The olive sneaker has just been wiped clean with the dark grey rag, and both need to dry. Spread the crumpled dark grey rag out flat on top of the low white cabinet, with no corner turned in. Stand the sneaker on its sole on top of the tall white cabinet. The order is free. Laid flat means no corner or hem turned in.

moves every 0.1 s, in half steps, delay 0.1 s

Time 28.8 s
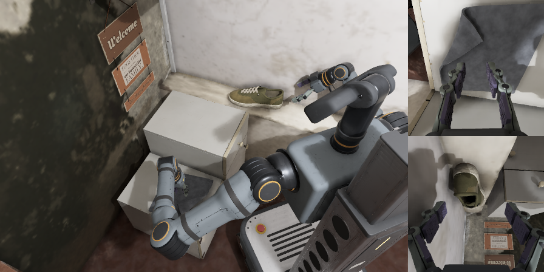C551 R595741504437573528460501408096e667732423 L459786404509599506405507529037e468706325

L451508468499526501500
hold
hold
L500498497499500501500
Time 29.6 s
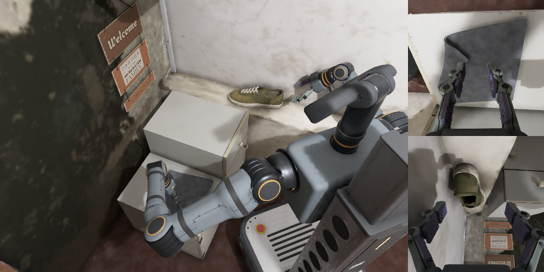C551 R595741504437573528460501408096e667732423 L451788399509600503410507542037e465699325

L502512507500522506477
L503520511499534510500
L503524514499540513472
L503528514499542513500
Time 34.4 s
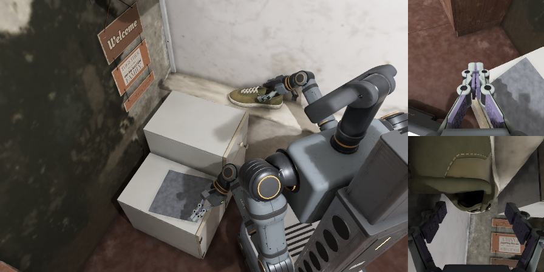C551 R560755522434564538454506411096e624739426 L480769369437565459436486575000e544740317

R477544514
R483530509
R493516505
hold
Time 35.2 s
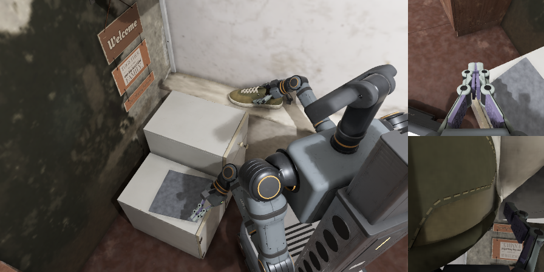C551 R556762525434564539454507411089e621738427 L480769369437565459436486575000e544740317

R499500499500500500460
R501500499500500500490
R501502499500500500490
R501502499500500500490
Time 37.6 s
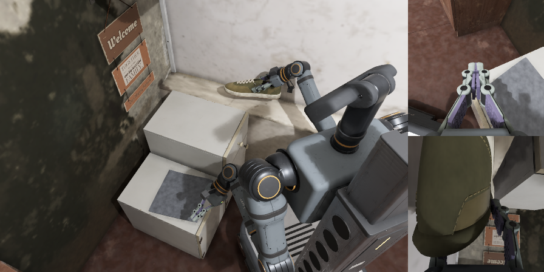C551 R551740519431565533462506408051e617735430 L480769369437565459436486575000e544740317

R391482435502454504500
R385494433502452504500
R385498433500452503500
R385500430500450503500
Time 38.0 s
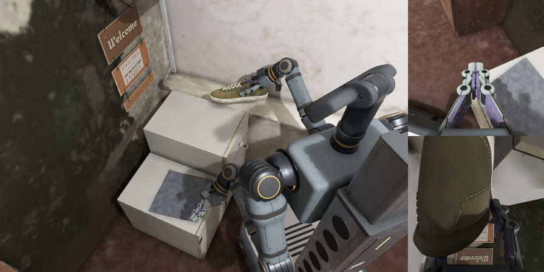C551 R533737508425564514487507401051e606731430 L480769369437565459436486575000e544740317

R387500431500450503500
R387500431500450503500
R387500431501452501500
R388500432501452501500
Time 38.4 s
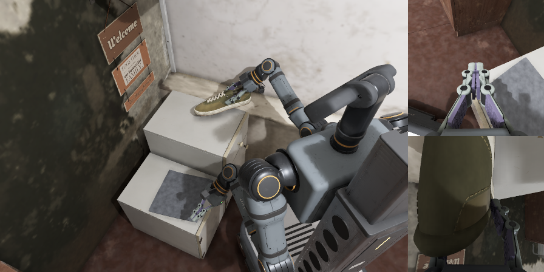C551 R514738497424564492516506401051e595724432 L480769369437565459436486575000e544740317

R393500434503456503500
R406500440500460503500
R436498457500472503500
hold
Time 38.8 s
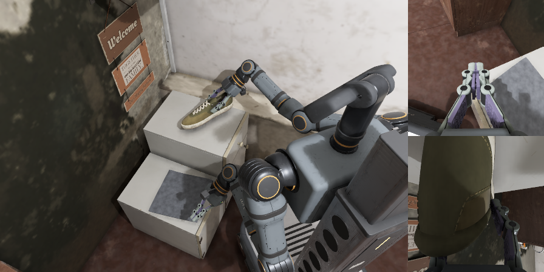C551 R496739486428564473541507409051e587711436 L479769369437565459436486575000e544740317

R493494493
hold
hold
hold
hold
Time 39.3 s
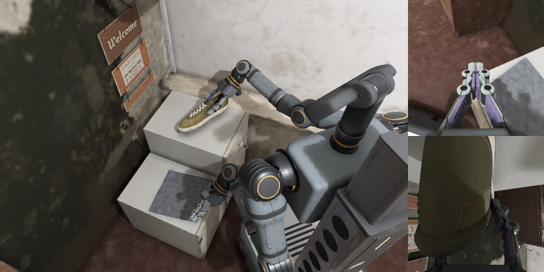C551 R494739485429564470544507410051e585705438 L480769369437566459436486575000e544740317

hold
R504494501
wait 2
R504496498
hold
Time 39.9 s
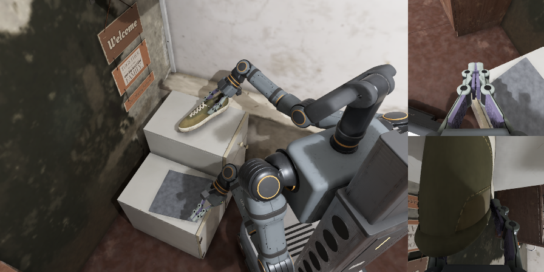C551 R494739485429564470544507410051e585705438 L480769369437565459436486575000e544740317

hold
hold
R500510497
R497524494
R495536493
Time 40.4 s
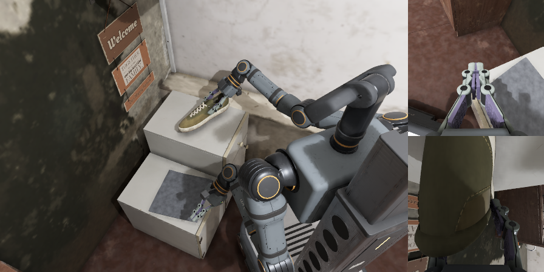C551 R494739485429564470544507410051e585705438 L480769369437566459436486575000e544740317

R495536493
R497524494
hold
R501500499
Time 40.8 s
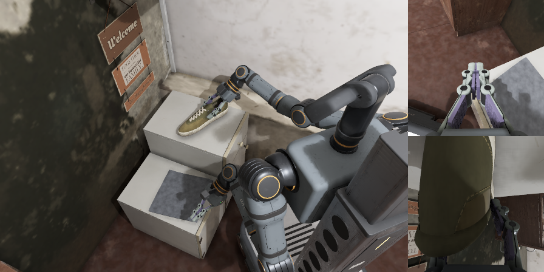C551 R493746484429563470544507410051e585705438 L480769369437566459436486575000e544740317

hold
hold
R501502499501500501540 L503498500500500500540
R501502499501500501540 L503498500500500500540
R501502499501500501540 L501498499500500500540
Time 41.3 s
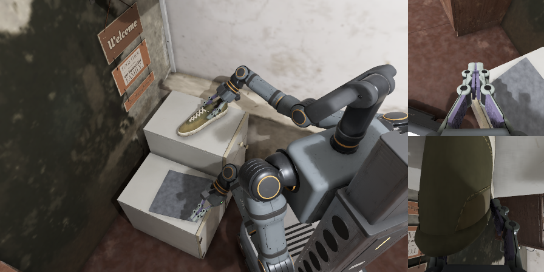C551 R493746484429563470544507410051e585705438 L480769369437566459436486575000e544740317

R501498499500500500540 L500498500500500500540
R503496497500500500537 L500498500500500500534
hold
hold
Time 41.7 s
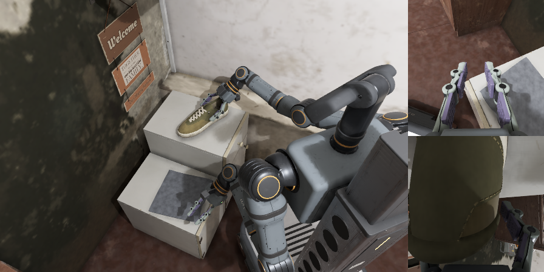C551 R493746484428563470544507410090e585705438 L480769369437566459436486575038e544740317

hold
R509484502 L501498499500500500540
R523460508 L501498499500500500540
R537436515 L501498499500500500540
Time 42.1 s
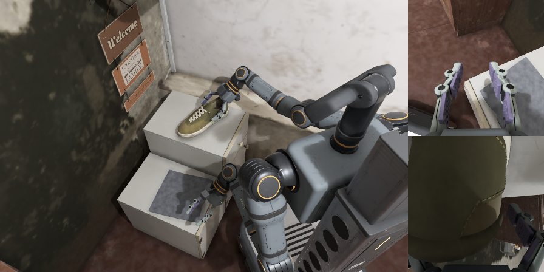C551 R493746484429563470544507410102e585706438 L480769369437566459436486575050e544740317

R549422518 L501496499501500501540
R556416522500500497500 L501496499501500501532
R563412526501502493500
R574410535501504484503
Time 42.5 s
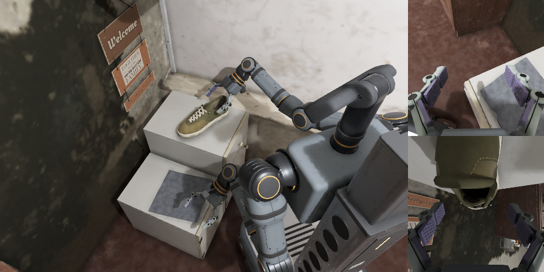C551 R500735487428563470544507410102e587709438 L480769369437566459436485575101e544740317

R582410543500508476500
R590414550502510469505
R588420549502510469500
R571436538502508474500
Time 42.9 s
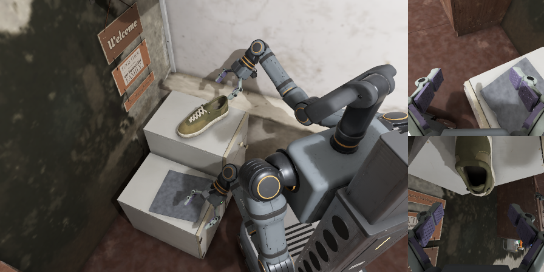C551 R512721493435571474540503409106e590705443 L480769369437566459436485575106e544740317

R542460522
R519482509501502493500
hold
hold
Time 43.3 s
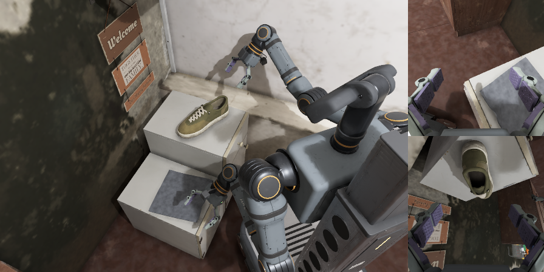C551 R521713499442578477537500407106e592699447 L480769369437566459436485575106e544740317

hold
hold
hold
hold
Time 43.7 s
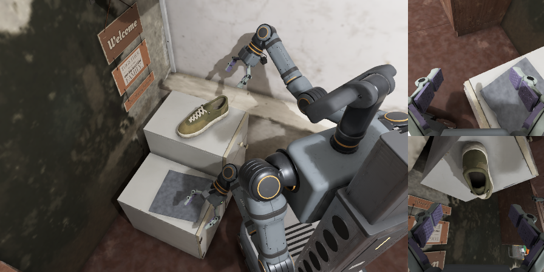C551 R521713499443579477537500407106e592699447 L480769369437566459436485575106e544740317

hold
hold
hold
hold
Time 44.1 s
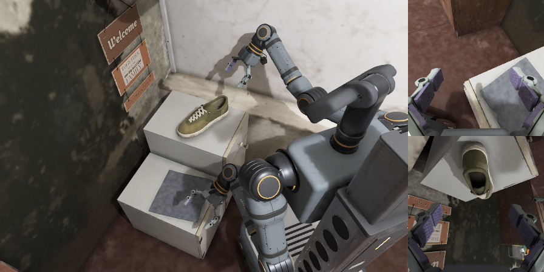C551 R521713499443579477537500407106e592699447 L480769369437566459436485575106e544740317

done
